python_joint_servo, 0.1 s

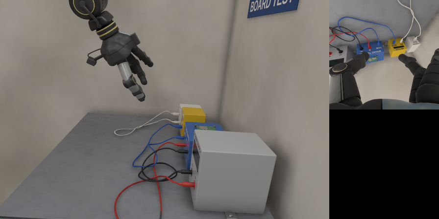R joints 12 41 9 116 33 -13 -95, 788 -66 215, 55 -9 -83, 52 81 26, 79, tips 0 -52 176, 30 125 157, 0 50 178, -30 125 157. Torso joints 686. Camera 413 -744 378, 55 79 -29, 83 -55 7
arm.servo_j([0.206, 0.721, 0.161, 2.032, 0.581, -0.235, -1.650])
arm.gripper.move(0.079)
arm.move_thumb(0.000, -0.052, 0.176)
arm.move_index(0.030, 0.125, 0.157)
arm.move_middle(0.000, 0.050, 0.178)
arm.move_ring(-0.030, 0.125, 0.157)
torso.move(0.686)

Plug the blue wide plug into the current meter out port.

finish()
